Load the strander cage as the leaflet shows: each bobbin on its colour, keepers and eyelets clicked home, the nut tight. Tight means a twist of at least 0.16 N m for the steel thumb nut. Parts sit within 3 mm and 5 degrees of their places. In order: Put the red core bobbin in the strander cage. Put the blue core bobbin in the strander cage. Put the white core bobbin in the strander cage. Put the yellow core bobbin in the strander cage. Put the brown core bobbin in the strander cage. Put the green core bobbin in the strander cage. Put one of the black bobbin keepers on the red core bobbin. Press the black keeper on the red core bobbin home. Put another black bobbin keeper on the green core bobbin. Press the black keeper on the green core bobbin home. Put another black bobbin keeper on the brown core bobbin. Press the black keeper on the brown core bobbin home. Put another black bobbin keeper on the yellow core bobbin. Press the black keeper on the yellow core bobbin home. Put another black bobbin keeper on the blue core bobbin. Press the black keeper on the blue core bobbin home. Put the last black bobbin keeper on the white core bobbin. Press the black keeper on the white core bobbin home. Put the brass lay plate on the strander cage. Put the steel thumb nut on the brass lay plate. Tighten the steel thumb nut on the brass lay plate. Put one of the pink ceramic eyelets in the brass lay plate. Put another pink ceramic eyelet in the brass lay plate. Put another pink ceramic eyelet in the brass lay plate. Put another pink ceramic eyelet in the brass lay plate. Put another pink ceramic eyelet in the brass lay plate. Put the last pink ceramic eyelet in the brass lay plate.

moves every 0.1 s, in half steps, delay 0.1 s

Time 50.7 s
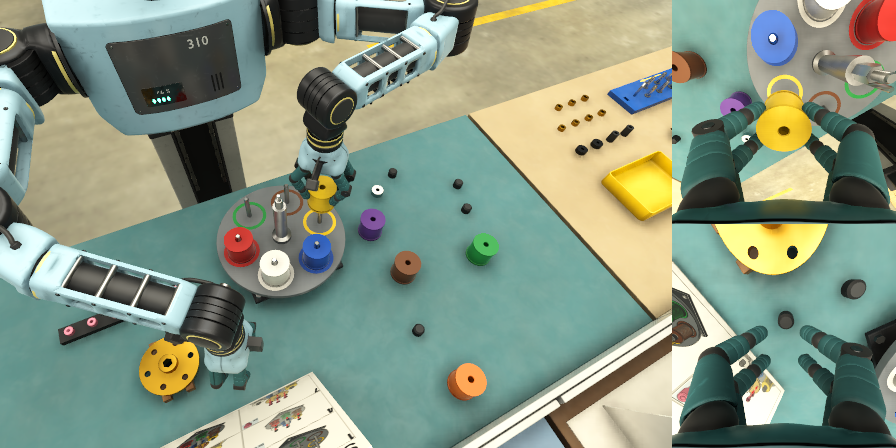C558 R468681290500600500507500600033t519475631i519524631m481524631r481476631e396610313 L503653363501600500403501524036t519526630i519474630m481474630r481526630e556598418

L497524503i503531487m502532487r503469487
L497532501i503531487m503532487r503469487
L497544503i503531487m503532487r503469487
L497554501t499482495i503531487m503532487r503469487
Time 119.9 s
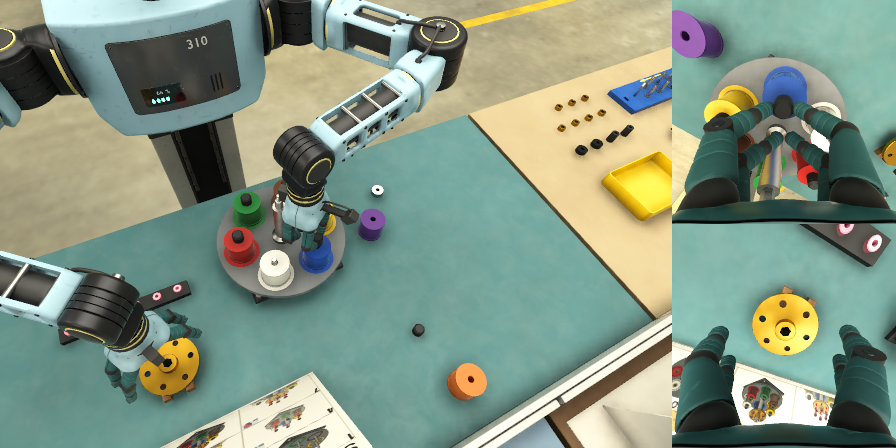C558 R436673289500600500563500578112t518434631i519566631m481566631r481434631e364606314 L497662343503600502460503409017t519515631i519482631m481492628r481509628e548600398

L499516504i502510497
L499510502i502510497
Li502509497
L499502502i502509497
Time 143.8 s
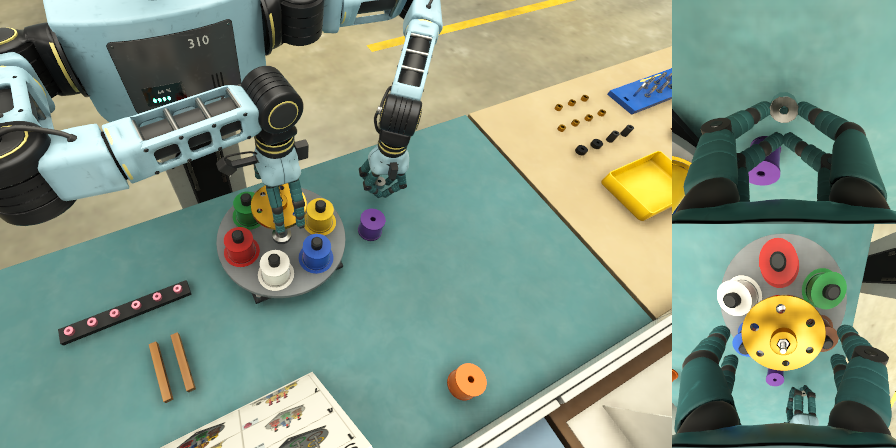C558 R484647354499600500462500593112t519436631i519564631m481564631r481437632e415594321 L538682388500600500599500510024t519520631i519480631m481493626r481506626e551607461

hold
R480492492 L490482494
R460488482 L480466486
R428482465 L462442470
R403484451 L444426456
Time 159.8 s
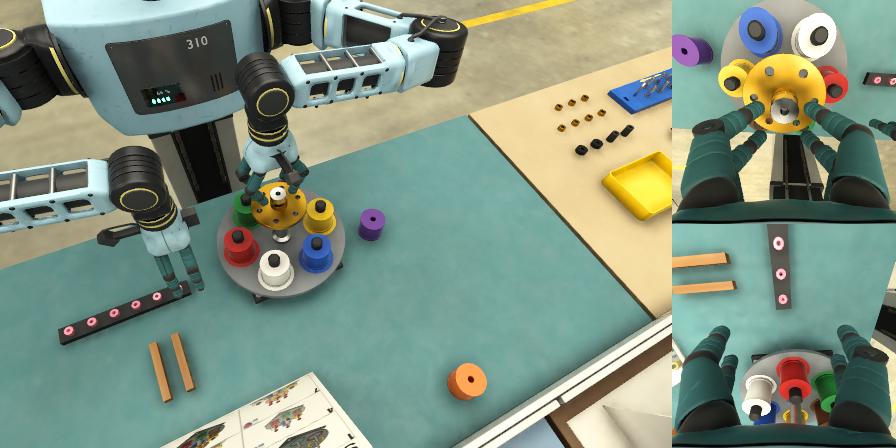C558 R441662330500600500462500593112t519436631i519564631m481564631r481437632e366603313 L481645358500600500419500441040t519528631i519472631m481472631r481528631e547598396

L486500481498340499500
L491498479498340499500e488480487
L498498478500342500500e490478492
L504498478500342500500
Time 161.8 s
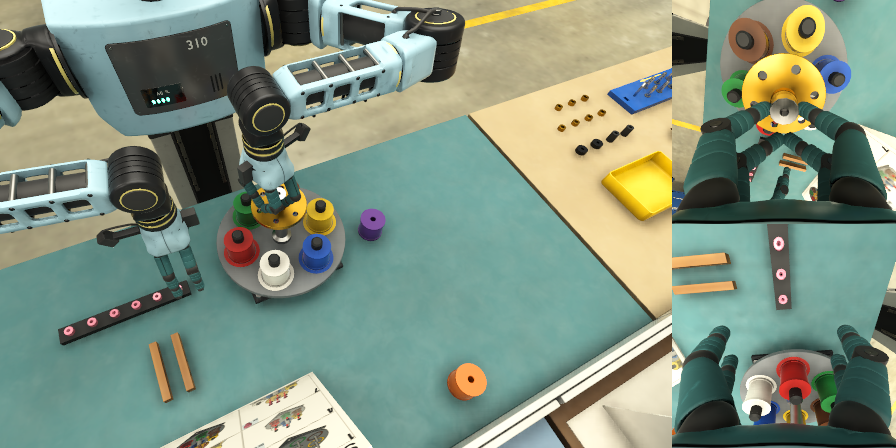C558 R441662330500600500462500593112t519436631i519564631m481564631r481437632e366603314 L480645351500600500564500423024t519520631i519480631m481493627r481507627e544593393

L493500528500660500500
L500500528500660500500
L504500527500658500500
L509500525500658500500
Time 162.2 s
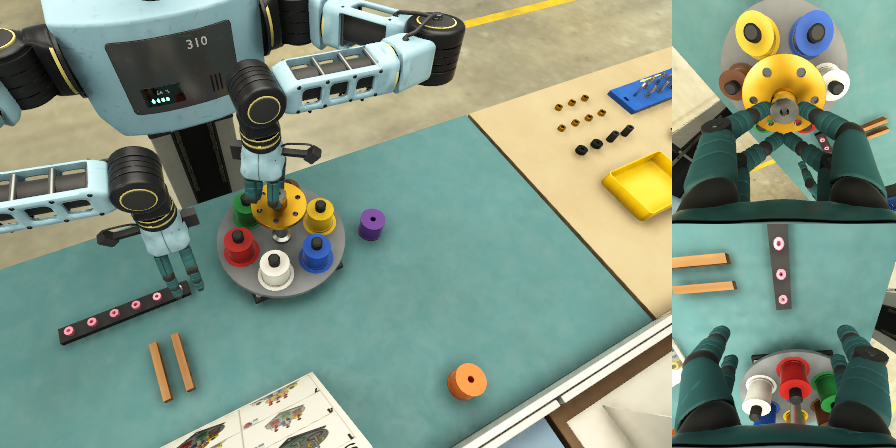C558 R441662330500600500462500593112t519436631i519564631m481564631r481437632e366603313 L479645355500600500482500402024t519520631i519480631m481493627r481507627e545595393

L515500523500658500500
L519500518500660500500e517516522
L522500515500660500500e513514520
L524500510500660500500e513514520
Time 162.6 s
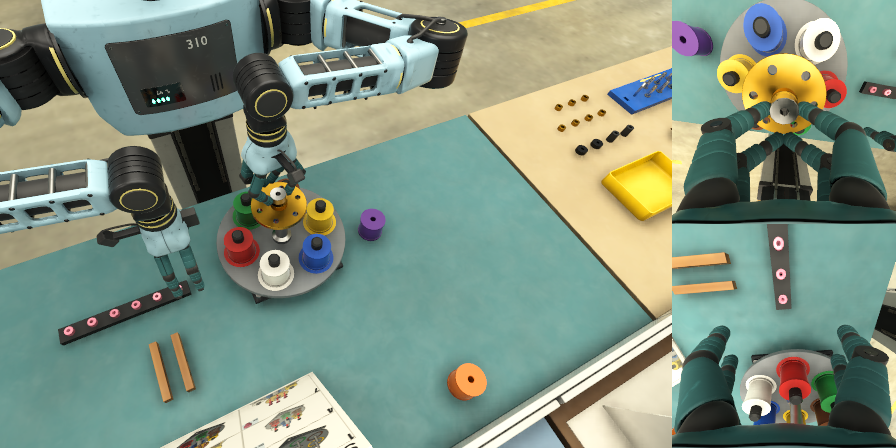C558 R441662330500600500462500593112t519436631i519564631m481564631r481437632e366603313 L481645358500600500413500451024t519520631i519480631m481493627r481507627e547598396

L525500503500658500500e512518518
L524500499500658500500e509516514
L524500494500660500500e508518512
L522500489500660500500e502512505
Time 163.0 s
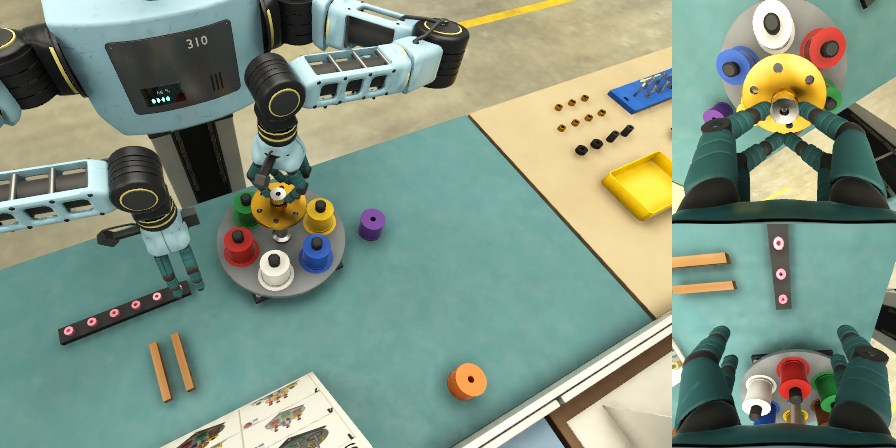C558 R441662330500600500462500593112t519436631i519564631m481564631r481437632e366603313 L485645358500600500407500536024t519520631i519480631m481493627r481507627e549600399

L517500483500660500500
L512500481500658500500
L506500479500660500500
L503500477500660500500
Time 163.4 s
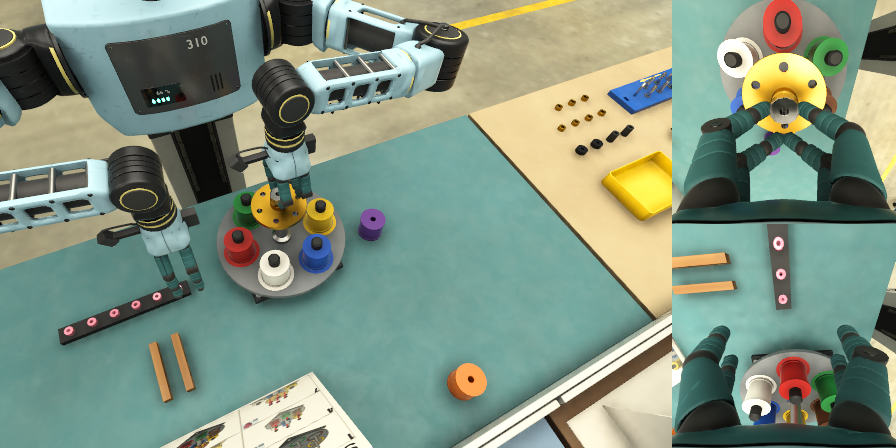C558 R441662330500600500462500593112t519436631i519564631m481564631r481437632e366603314 L488645355500600501468499595024t519520631i519480631m481493627r481507627e549602399

L496500477498660499500
L493500480498652499500t500492498i500513496m500502499r500498499
L493498486498610499500t500497499i500504499m500501500r500499500e491498486
L496498494500564500500t500501500i500499500m500499500r500501500e495498491
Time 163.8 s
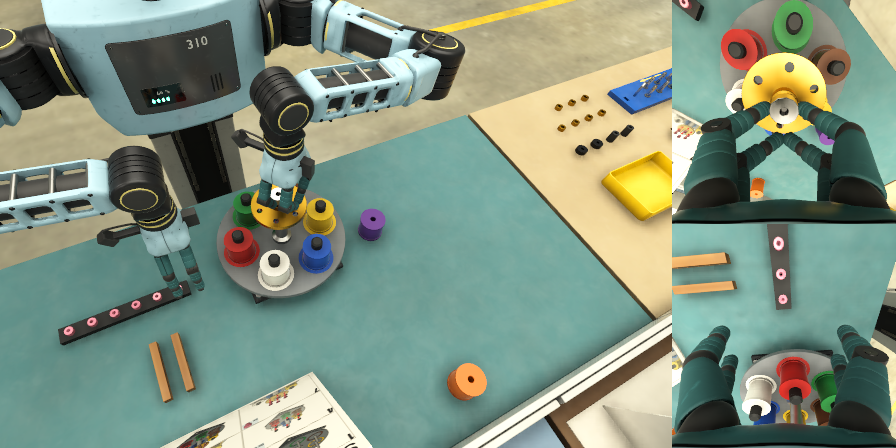C558 R441662330500600500462500593112t519436631i519564631m481564631r481437632e366603313 L487645352500600500551500586024t519520631i519480631m481493627r481507627e548605397

Lt500503500i500497500m500497500r500503500
Lt500505500i500495500m500495500r500505500
Lt500509500i500492500m500485503r500515503
Lt500505500m500484503r500516503
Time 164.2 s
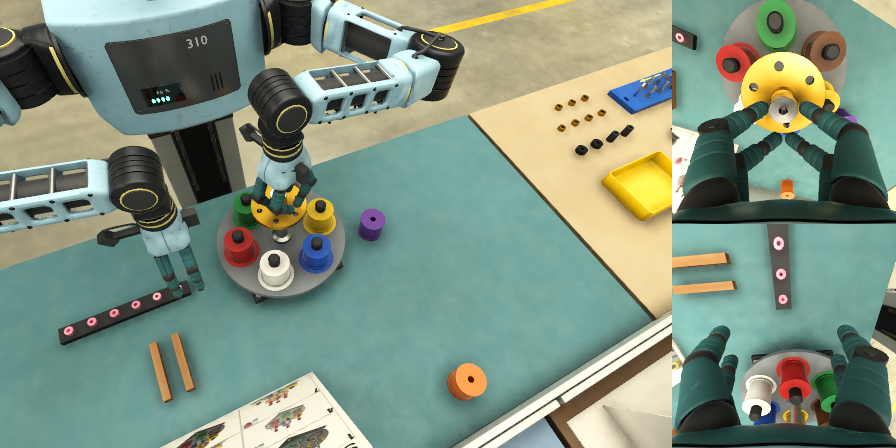C558 R441662330500600500462500593112t519436631i519564631m481564631r481437632e366603313 L487645351500600501566499575033t519524631i519475631m481489627r481510627e547604396

Li500497500m500486503r500514503
Lm500491502r500509502
L499498504500492500500i500501500
L503498510500450500500
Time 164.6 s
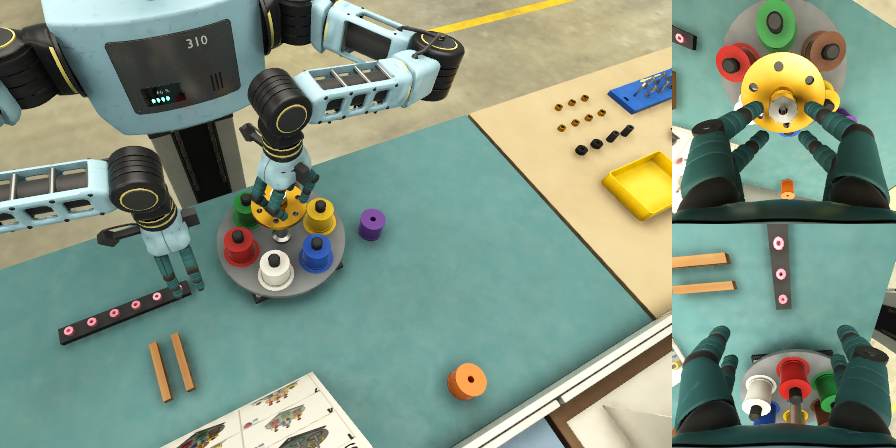C558 R441662330500600500462500593112t519436631i519564631m481564631r481437632e366603313 L487645351500600501566499575041t519528631i519471631m481474631r481526631e547604396

L507498516500404500500r500502500
L506500522500368500500
L505500526500350500500
L498500527500344500500e509488516
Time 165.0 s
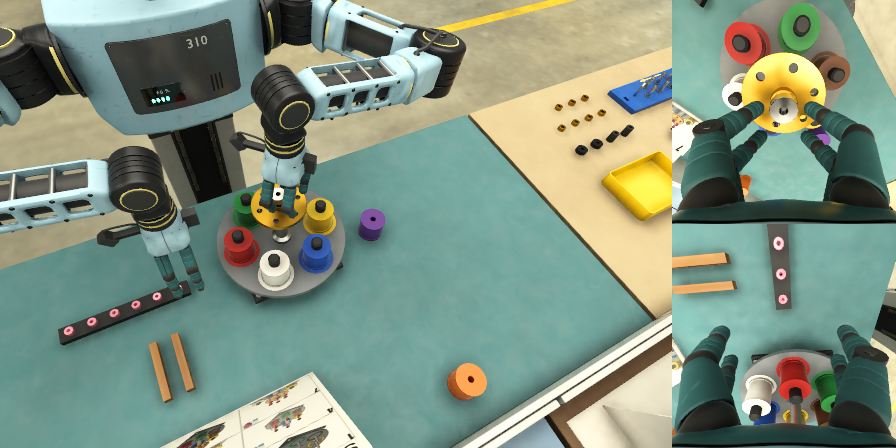C558 R441662330500600500462500593112t519436631i519564631m481564631r481437632e366603313 L488645353500600501521499598041t519528631i519472631m481473631r481528631e548604397

L494498526500342500500e507486514
L489498523500342500500e503484508
L485498522500342500500e499486502
L480500518500340500500e497486497
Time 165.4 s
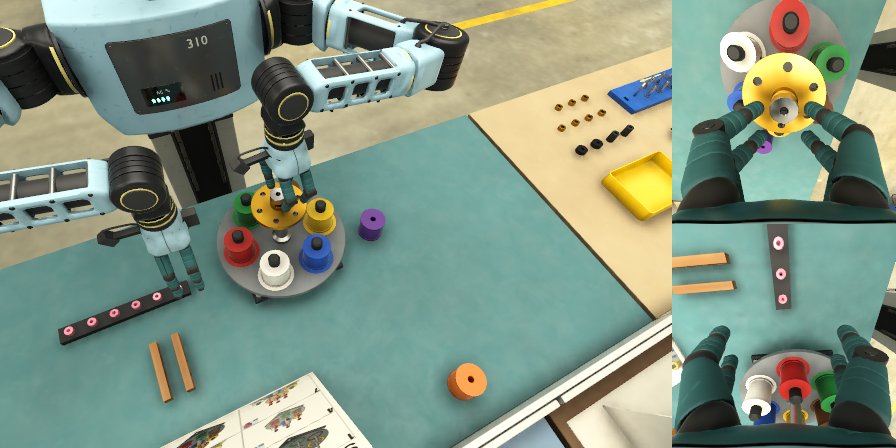C558 R441662330500600500462500593112t519436631i519564631m481564631r481437632e366603313 L487645357500600500439500579041t519528631i519472631m481473631r481528631e549602399

L477500515500340500500e495486491
L476498508500340500500e491484486
L475498503500342500500e490486483
L475500499500342500500e490484483
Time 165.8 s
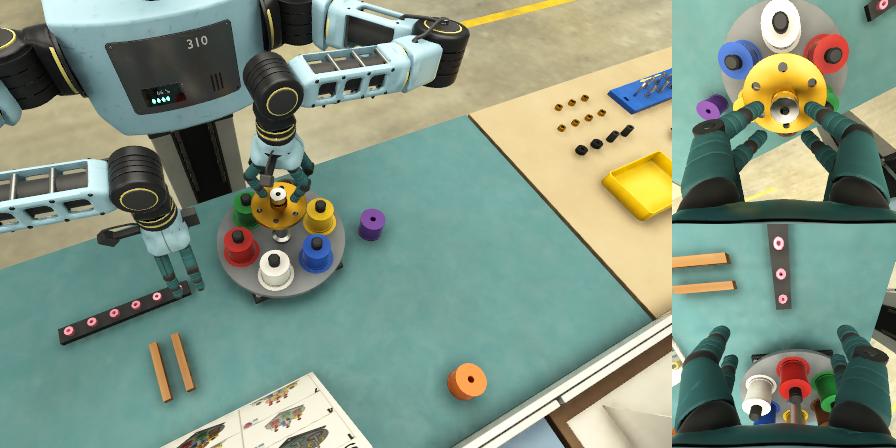C558 R441662330500600500462500593112t519436631i519564631m481564631r481437632e366603313 L484645359500600500400500503041t519528631i519472631m481473631r481528631e548600398

L475500492500340500500e487484480
L479500487500340500500e488480482
L482498484500340500500
L487498480499342502500
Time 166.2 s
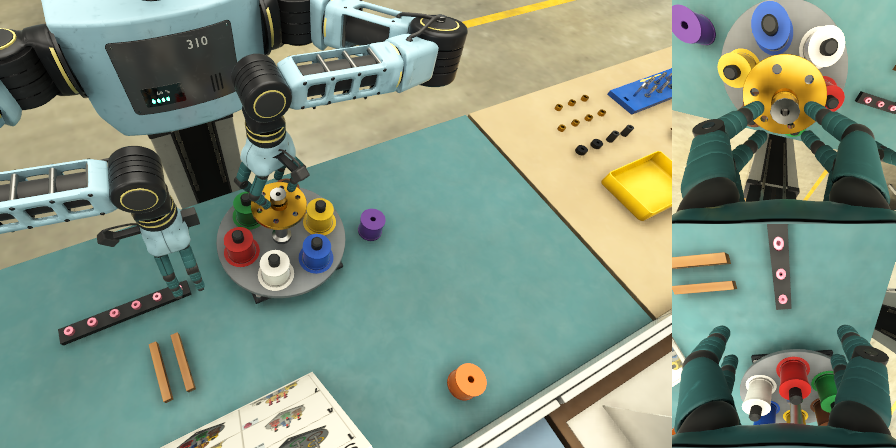C558 R441662330500600500462500593112t519436631i519564631m481564631r481437632e366603313 L480645357500600500434500425041t519528631i519472631m481473631r481528631e546597395

L492498477500342500500
L498500478500342500500
L503500477500340500500
L508500480498340499500
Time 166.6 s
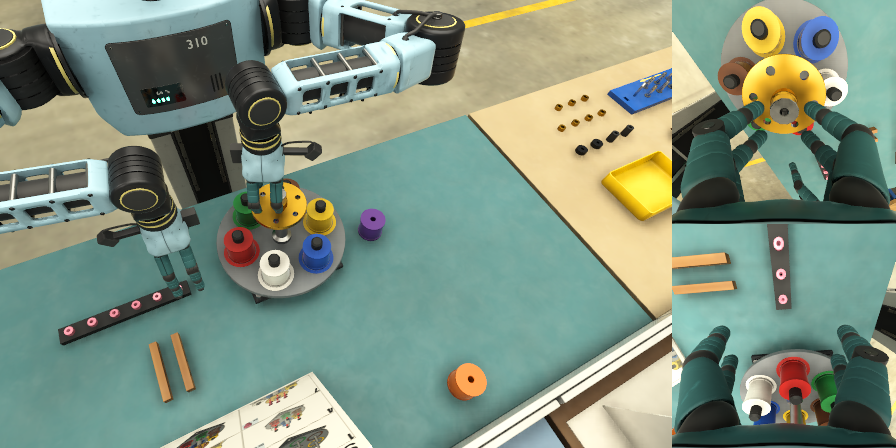C558 R441662330500600500462500593112t519436631i519564631m481564631r481437632e366603313 L479645353500600500516500401041t519528631i519472631m481473631r481528631e544594393

L514498482498340499500
L519498486500342500500e500484506
L522498489500342500500e504480512
L524498494500342500500
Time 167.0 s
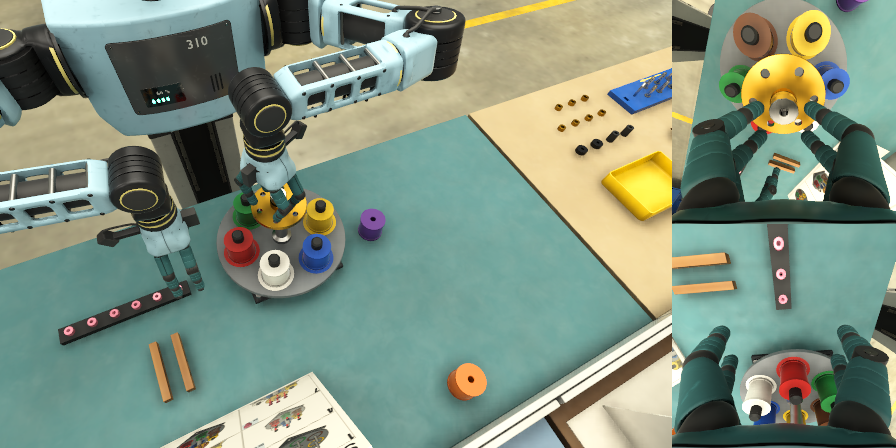C558 R441662330500600500462500593112t519436631i519564631m481564631r481437632e366603313 L481645350500600500586500449041t519528631i519472631m481473631r481528631e544592393

L523500501500348500500t500495500i500507500m500506500r500494500
L516500502500390500500t500488500i500513500m500512500r500488500
L507502503500444500500r500488500
L496500500500522500500t500499500i500504499m500503499r500497499
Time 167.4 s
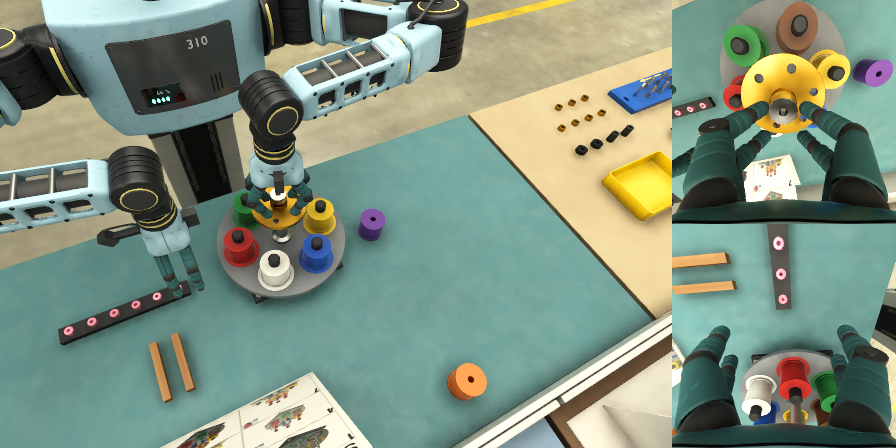C558 R441662330500600500462500593112t519436631i519564631m481564631r481437632e366603314 L484645350500600500598500521027t519521631i519478632m481480631r481521631e545590396

L485500500500586500500t500498498i500508496m500505497r500496497
L480502503500630500500t500494497i500515494m500510495r500491496
L477500508500650500500t500491497i500516494m500512495r500488496
L479500515498656499500t499490497i500517494m500511496r500489496e496512490
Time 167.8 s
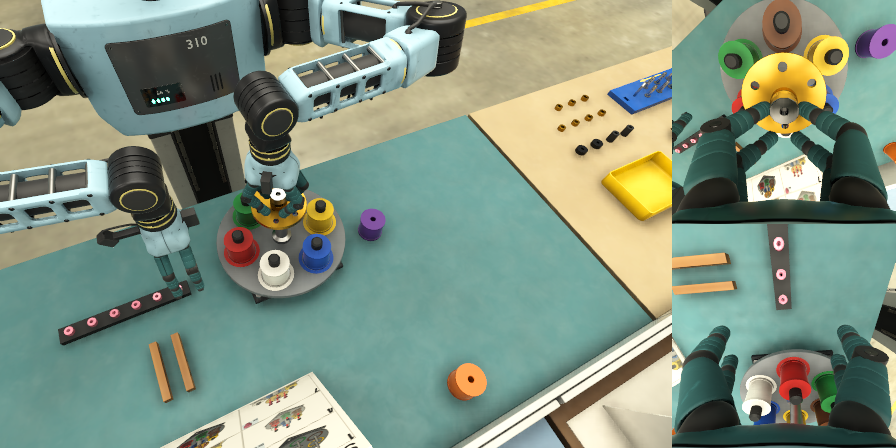C558 R441662330500600500462500593112t519436631i519564631m481564631r481437632e366603313 L482645349500600500598500478024t519520630i519480631m481488628r481513628e544591394

L480500518498658499500r500493498e498510493
L485500522500658500500m500503499r500497499
L488500525500660500500
L493500528500660500500
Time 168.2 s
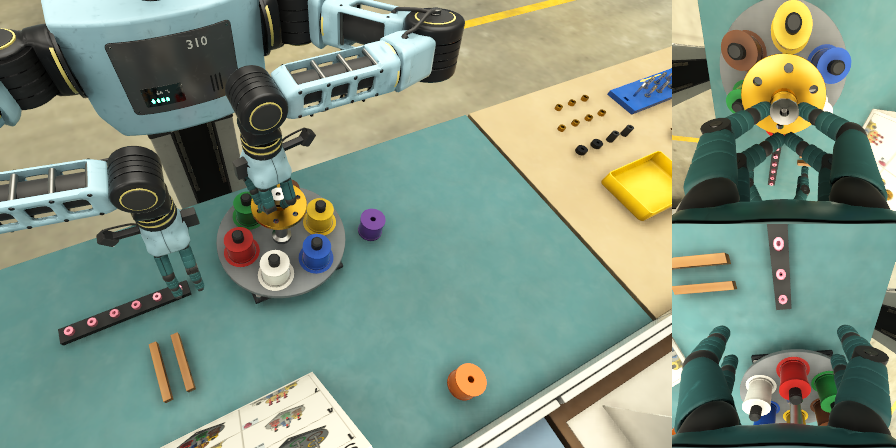C558 R441662330500600500462500593112t519436631i519564631m481564631r481437632e366603313 L479645352500600500546499411024t518520630i519480631m481494626r481507627e544593393

L500500528500660500500
L504500527500658500500
L509500525500658500500e513516516
L515500523500658500500e514516519
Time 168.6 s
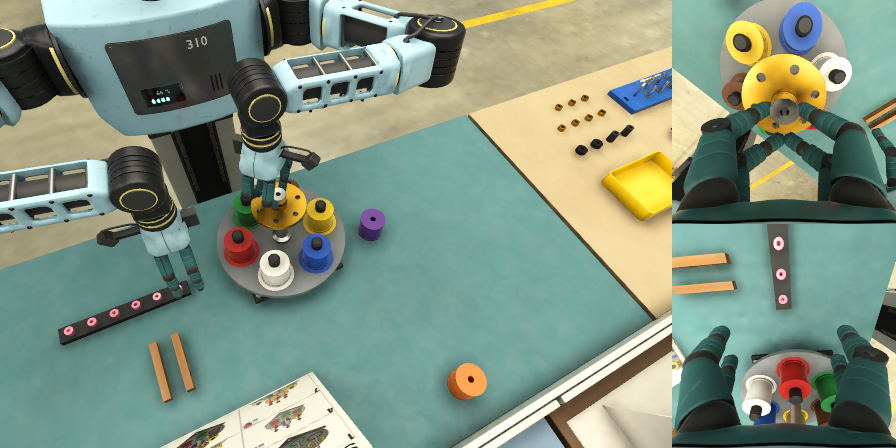C558 R441662330500600500462500593112t519436631i519564631m481564631r481437632e366603313 L479645356500600499461499408024t518520630i519480631m481494626r481507627e545596394

L518500520500660500500e515514521
L522500515500660500500
L524500510500660500500
L525500503500658500500
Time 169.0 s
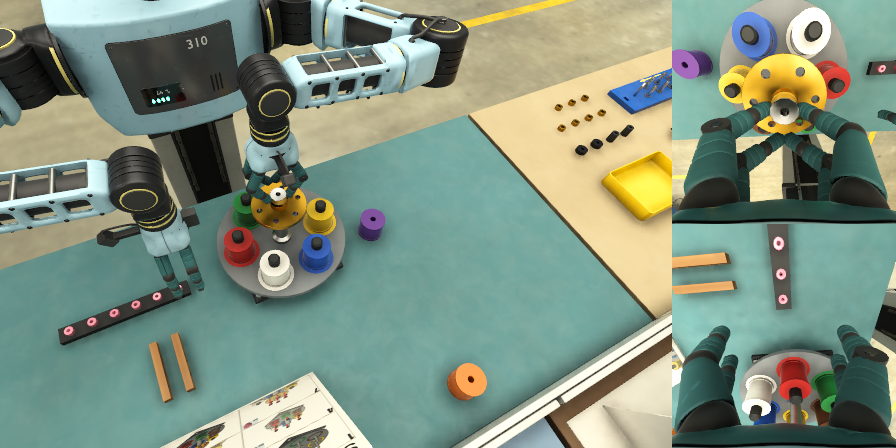C558 R441662330500600500462500593112t519436631i519564631m481564631r481437632e366603313 L482645358499600500404499472023t518520630i519480631m481494626r481507627e547598397

L524500499500660500500
L522500494500660500500
L520500488500660500500e504510506
L517500485500658500500
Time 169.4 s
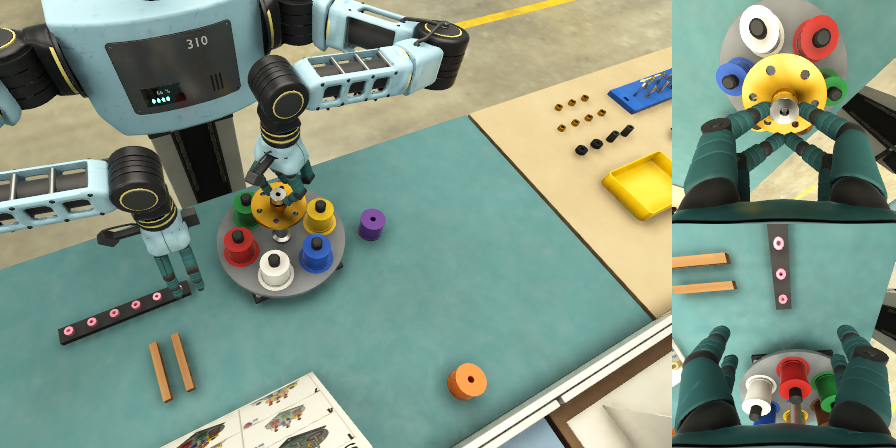C558 R441662330500600500462500593112t519436631i519564631m481564631r481437632e366603313 L486646358499600500417499556023t518520630i519480631m481494626r481507627e549602399

L512500481500658500500
L508500480498660499500t501490497i499516494
L503500477498660499500i499516494
L495500479498660499500i499516494
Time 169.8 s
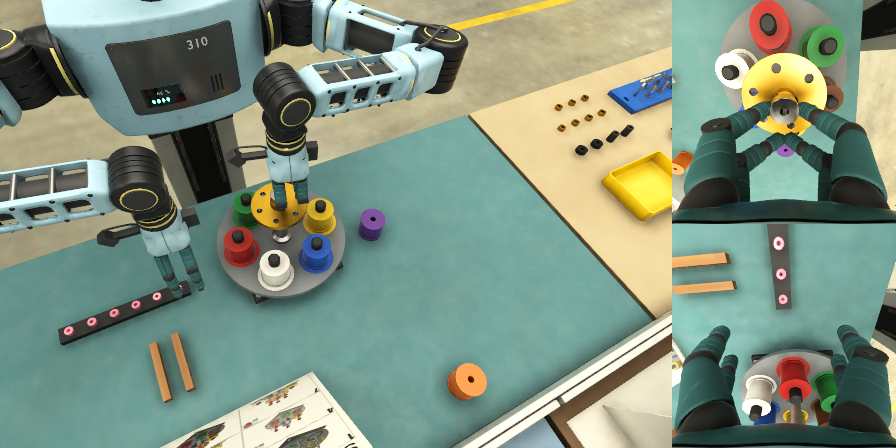C558 R441662330500600500462500593112t519436631i519564631m481564631r481437632e366603313 L488646354500600501490499599023t519520630i519480631m481494626r481507627e549603399

L493500480500652500500t500492498i499512496m500502500e488502480
L493498486500610500500t500498500i500504499m500501500r500499500e490502483
L494496493498564499500t500501500i500499500m500499500r500501500e495496491
Lt500503500i500497500m500497500r500503500
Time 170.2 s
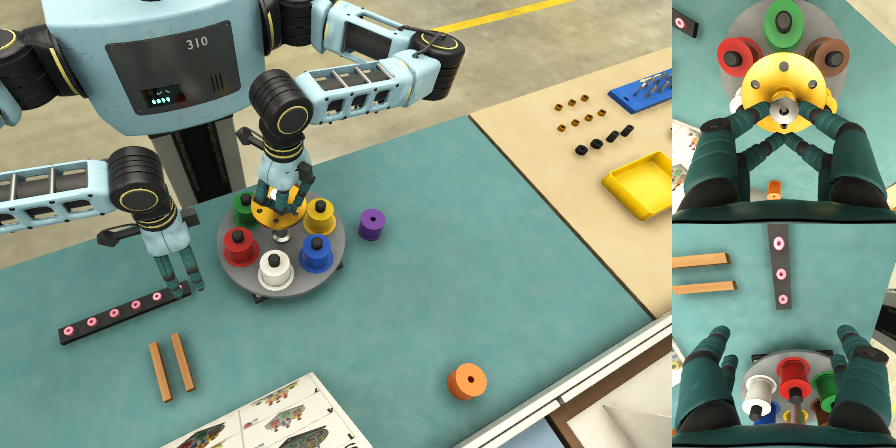C558 R441662330500600500462500593112t519436631i519564631m481564631r481437632e366603313 L487646351500600501560499580025t519521630i519479631m481494627r481508627e547604396

L499498502t500505500i500495500m500495500r500505500
Lt499509500i500493500m500485503r500514503
Lt499505501i500495500m500484504r500515504
Lm500486503r500513503
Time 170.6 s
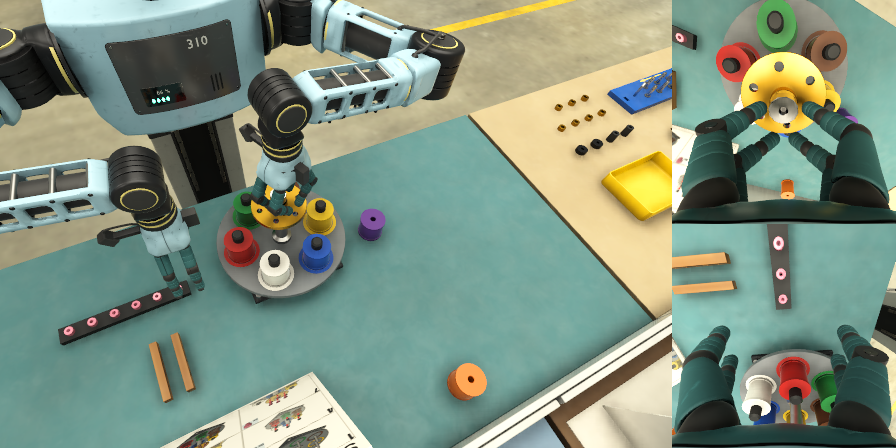C558 R441662330500600500462500593112t519436631i519564631m481564631r481437632e366603313 L487645351500600500566500575038t519528631i519474631m481485628r481516628e547604396

Lm500491502r500509502
L499498504500492500500
L503498508500454500500m500497501
L507498516500412500500
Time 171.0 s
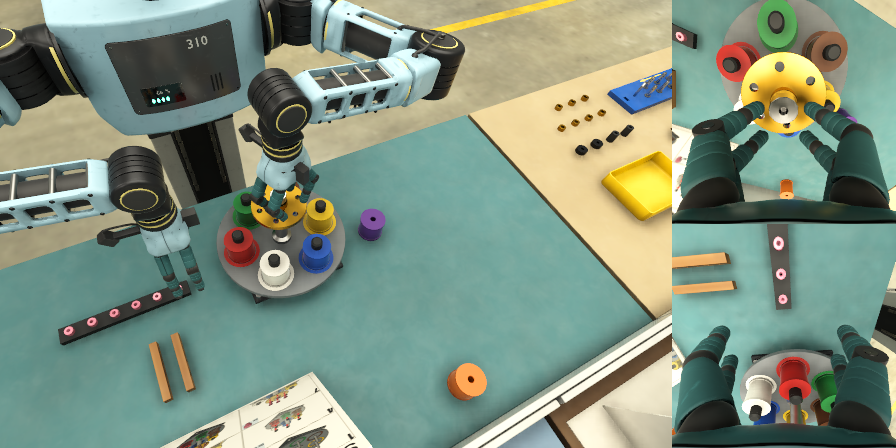C558 R441662330500600500462500593112t519436631i519564631m481564631r481437632e366603313 L487645351500600500564500577040t518528631i519472631m481474631r481527631e547604396

L507500520500380500500r500501500
L506500524500364500500m500499500
L500500526500358500500
L497500525502356501500e507490514
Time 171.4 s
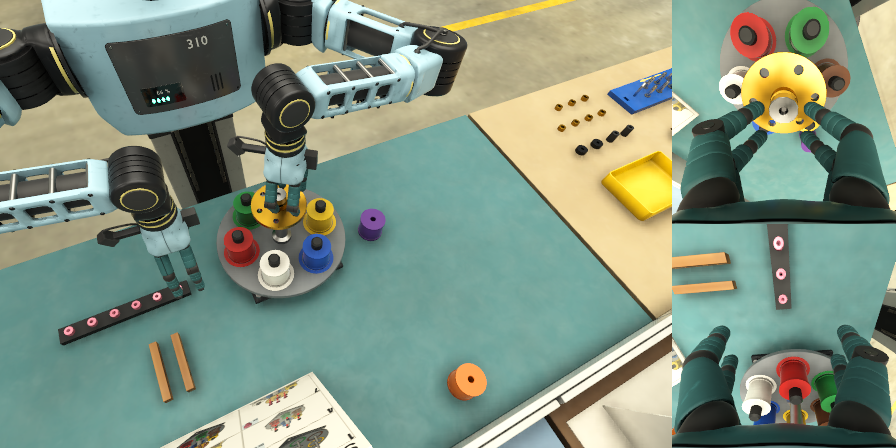C558 R441662330500600500462500593112t519436631i519564631m481564631r481437632e366603314 L488645354500600500506500600040t518528631i519472631m481473631r481528631e548604398

L490500524502354501500
L487498521500354500500
L484498519500354500500
L481498516500354500500
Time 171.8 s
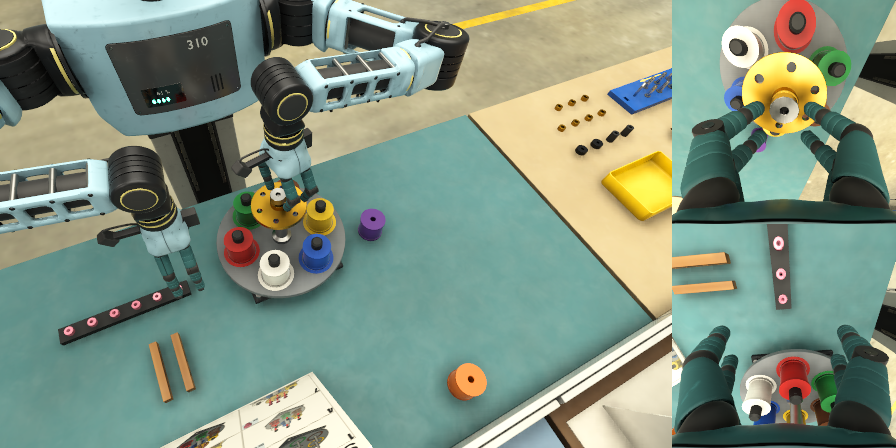C558 R441662330500600500462500593112t519436631i519564631m481564631r481437632e366603314 L487645357500600500432500573040t518528631i519472631m481472631r481528631e549602399

L478500511500354500500
L476500506500354500500e494480489
L476500501500356500500e491480486
L477498499500356500500
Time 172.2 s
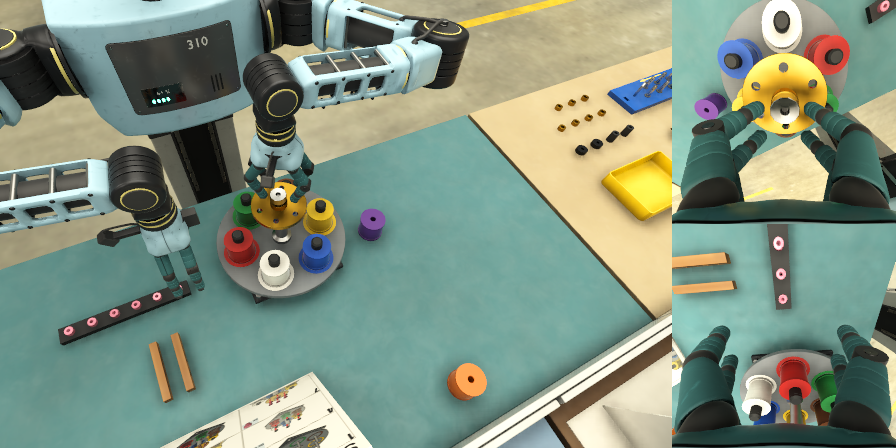C558 R441662330500600500462500593112t519436631i519564631m481564631r481437632e366603313 L484645359500600500400500502040t518528631i519472631m481472631r481528631e548600398

L479498494500354500500
L480498490500354500500
L482500486500354500500
L485500483500354500500
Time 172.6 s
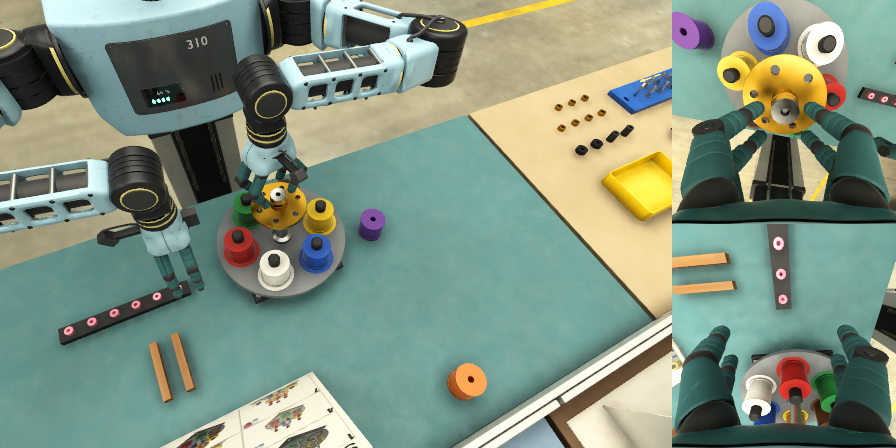C558 R441662330500600500462500593112t519436631i519564631m481564631r481437632e366603313 L480645357500600500429500429040t518528631i519472631m481472631r481528631e546597396

L490500481500354500500
L495498481500354500500e489482489
L499498480498356499500e493478495
L504498480498362499500t500493500i500506500m500506500r500494500
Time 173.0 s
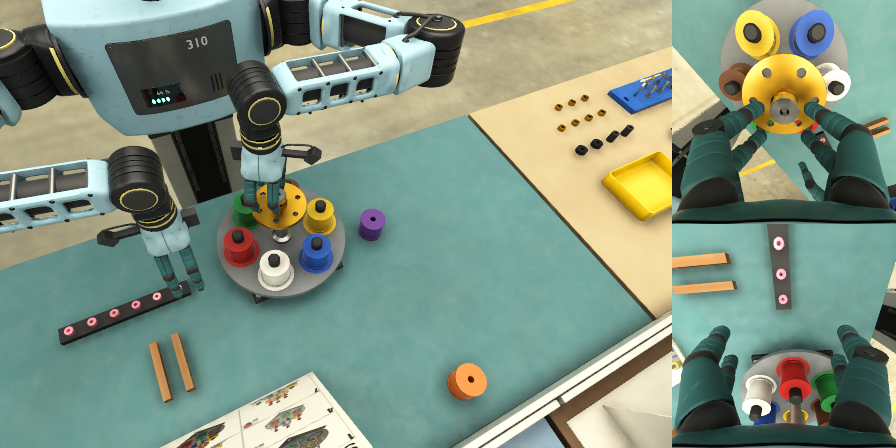C558 R441662330500600500462500593112t519436631i519564631m481564631r481437632e366603313 L479645354500600500502500400040t518528631i519472631m481472631r481528631e544595393

L505500487498400499500t500487500i500512500m500512500r500488500
L502502494500450500500i500512500m500512500r500488500
L498502506500522500500t500496499i500505499m500505499r500495499
L496500516500584500500t500490495i500516493m500514494r500486494
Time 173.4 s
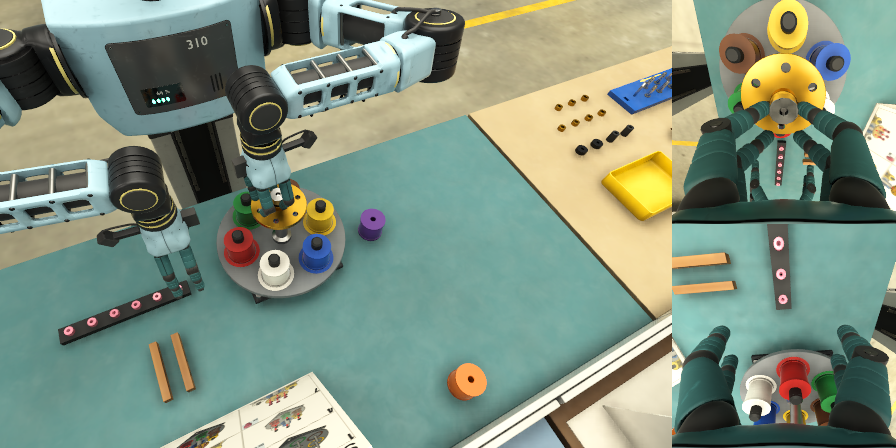C558 R441662330500600500462500593112t519436631i519564631m481564631r481437632e366603313 L479645352500600500550500413025t518520632i519479632m481482631r481518631e544593393

L495500524500626500500t500481491i500528486m500524487r500476487
L499500525500644500500t500478489i500532483m500526485r500474485
L502500527500652500500t500476490i500534483m500520489r500480489
L509500527500652500500i500534482e513514516
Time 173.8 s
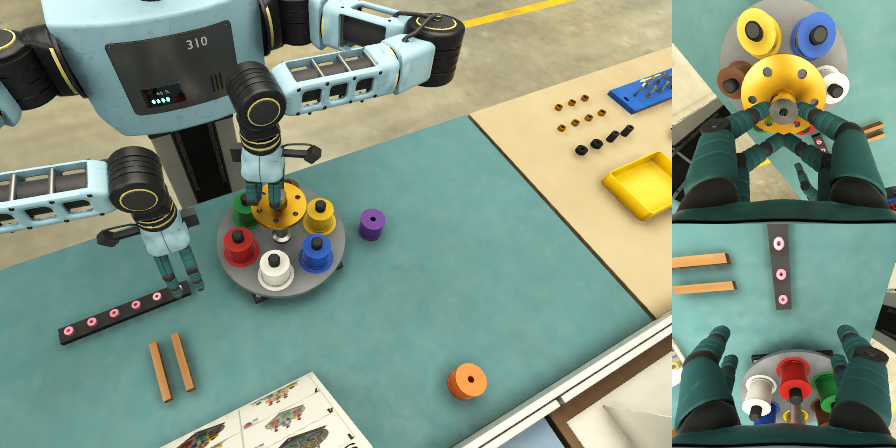C558 R441662330500600500462500593112t519436631i519564631m481564631r481437632e366603313 L479646354500600500487500401022t518519630i519480630m481495625r481505625e544595393

L514498525500654500500e514512519
L517500522500654500500e515512521
L521500517500654500500
L523500511500654500500
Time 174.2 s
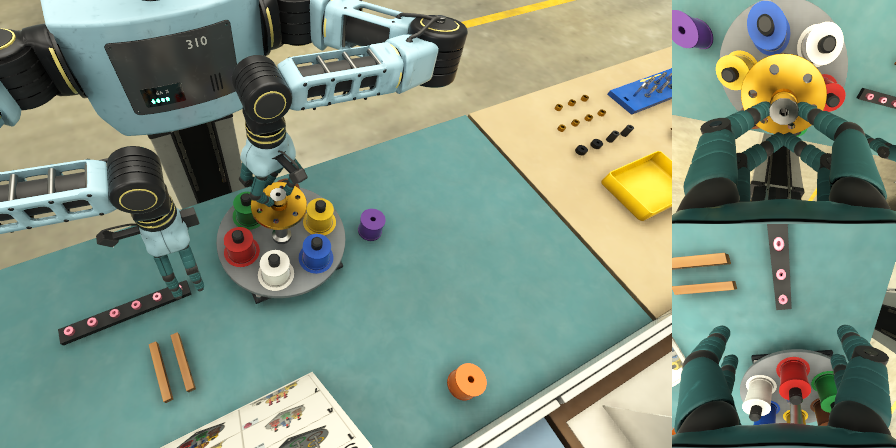C558 R441662330500600500462500593112t519436631i519564631m481564631r481437632e366603314 L481646358500600500417500444022t518519630i519481630m481495626r481505626e547597396

L526498506500654500500
L525500501500654500500
L523500496500654500500
L523500492500654500500
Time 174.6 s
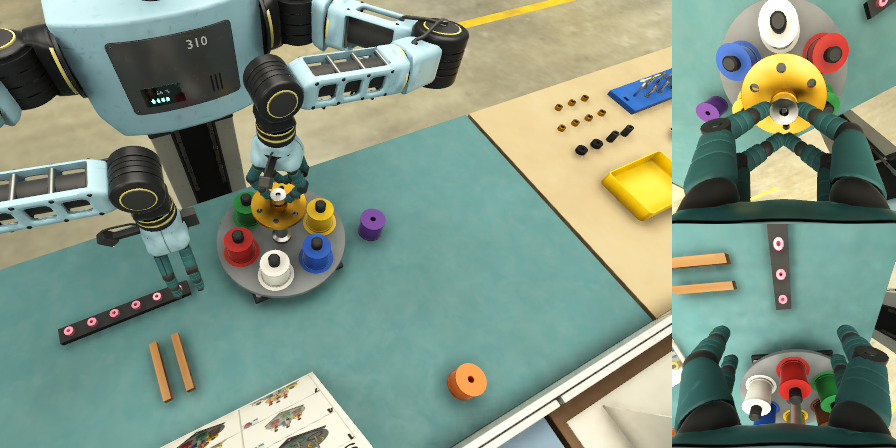C558 R441662330500600500462500593112t519436631i519564631m481564631r481437632e366603314 L485646358500600500403500526022t518519630i519480630m481495626r481505626e549600398

L520500487500654500500e501510503
L516500482500654500500e502506501
L510500480500654500500
L506500479498650499500
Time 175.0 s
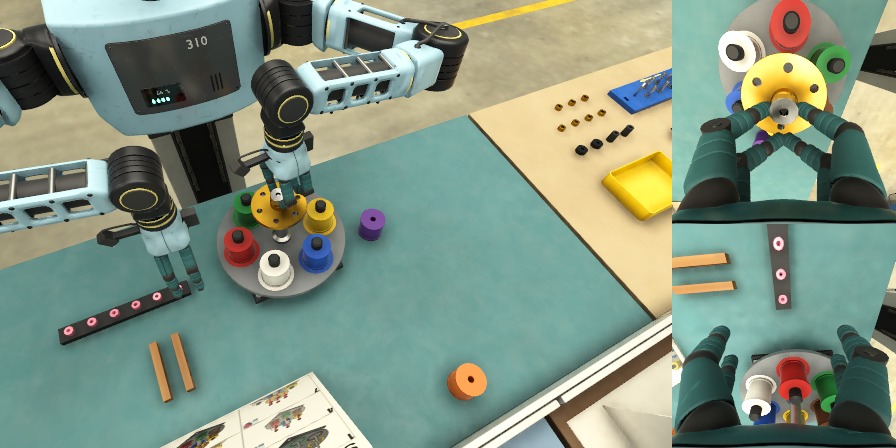C558 R441662330500600500462500593112t519436631i519564631m481564631r481437632e366603314 L487646356500600501456499590022t519519630i519480630m481495626r481505626e549602399

L504498480498634499500
L500498483500614500500
L496498488500594500500
L491500490500580500500
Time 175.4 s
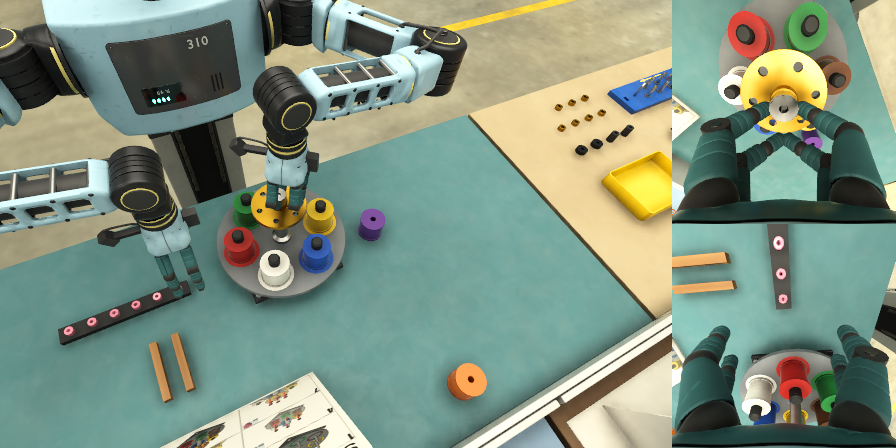C558 R441662330500600500462500593112t519436631i519564631m481564631r481437632e366603313 L489646353500600501525499597022t519518631i519480630m481495626r481505626e548604398

L487498495500566500500
L484498498500554500500
L483498504500536500500t500480491i500532483m500517490r500483490
L484498507
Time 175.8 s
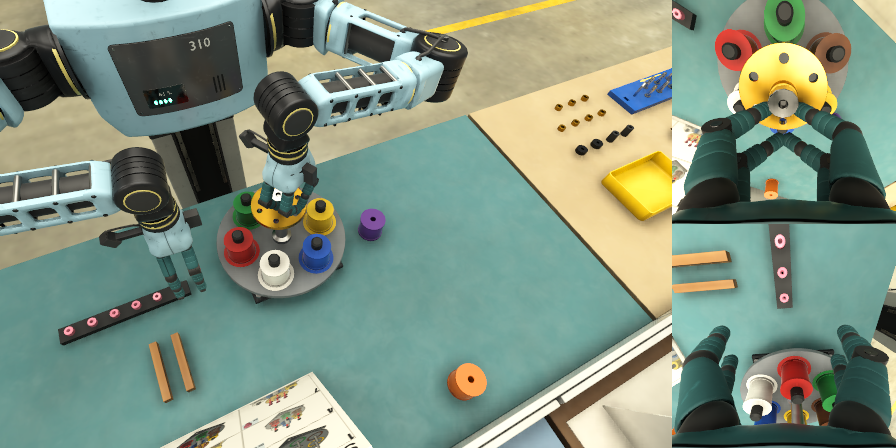C558 R442662330500600500462500593112t519436631i519564631m481564631r481437632e366603313 L489646350500600501557499582019t518517630i519481630m481495626r481505626e548605396

L486498507500510500500t500481492i500531484m500515491r500485491
hold
hold
hold
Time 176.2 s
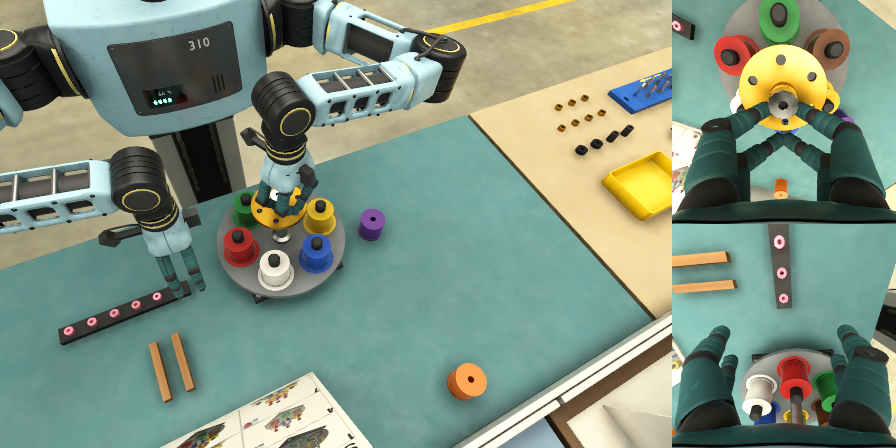C558 R441662330500600500462500593112t519436631i519564631m481564631r481437632e366603313 L488646350501600500562499579020t518517630i519481630m481495626r481505626e547605396

hold
Rm500501500r500499500
Rt500499500i500501500r500498500
Ri500502500m500502500
Rt500499500r500498500
Rt500499500
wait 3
R485506500500488500500t500506500i500494500m500494500r500506500 Lt500485494i500524489m500511494r500489494
R472514495500472500500t500512500i500488500m500488500r500512500 L490496509t500495498i500509497m500504498r500496498
R452528490500450500500t500511500m500489500 Lt500501500i500499500m500499500r500501500
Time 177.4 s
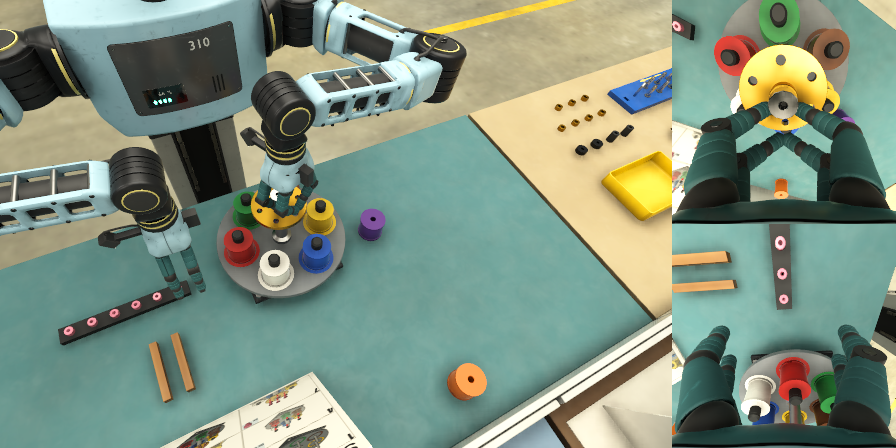C558 R441663330500600500460500591109t519437632i519563632m481563631r481437632e366603314 L488646350501600500562499579020t518517630i519481630m481494626r481505626e547605396

R437540486498432499500t500510499i500490499m500489499r500510499 L491494507500500500500t500503500i500497500m500497500r500503500
R427548484498418499500t500511499i500490499m500489499r500510499e430514526 L496484505500494500500t500505500i500496500m500495500r500505500
R422552480500412500500t500511496i500489498m500489497r500510499 L510472497500484500500t501510500i500491500m500485503r500515503
R423554478500408500500t500513488i500488491m500488489r500511493 L542476482500464500500t501510500i500491500m500484504r500516504
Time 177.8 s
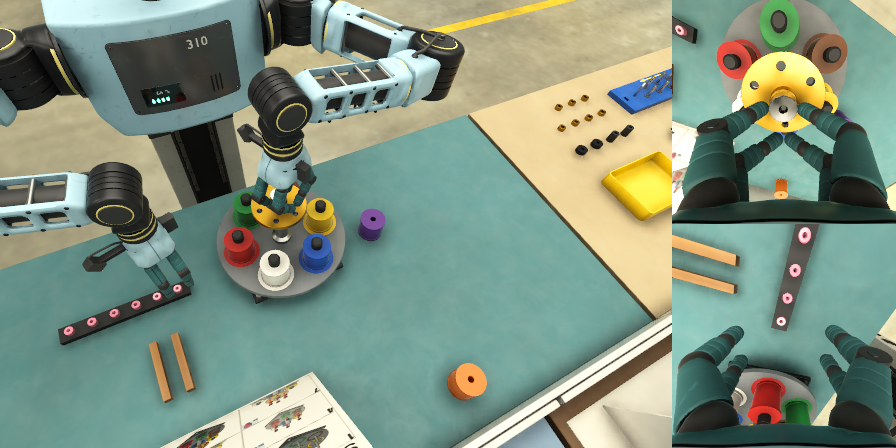C558 R431669328500600500429500570081t519452631i519549631m481549631r481450631e357605316 L487644351501600500561499579030t518522631i519476631m481490626r481510627e547604396

R425554479500408500500t500517482i500485485m500483483r500513487 L573488469500444500500t500505500i500497500m500486503r500515503
R429558483499410502500t500514485i500484483m500485484r500517483 L596502458500426500500t500500501m500491502r500509502
R439560486499414502500t500510490i500487487m500488488r500514486 L608512457500418500500t500498500r500506501e519498538
R456554491499430502500t500509494i500491490m500491492r500510489 L613518454500416500500m500497501
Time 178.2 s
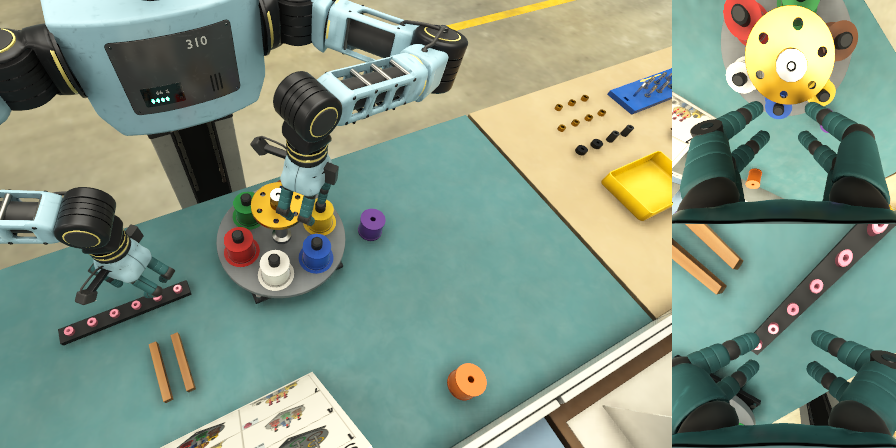C558 R419678324500600501404500527044t519471613i519531616m481530615r481467618e345608323 L498643346500600501534499594042t518529631i519471631m481475630r481525630e549603399

R474544496498446499500t500508497i500492494m500492495r500508493 L615522453498414499500
R487528499498468499500t500503499i500493497m500493498r500507496 L616524451498414499500m500498500
R496514500t500503500i500497499m500498499r500502498 L616524451499414497500m500499500
Rt500501500m500499500r500502500 L613522454499416497500
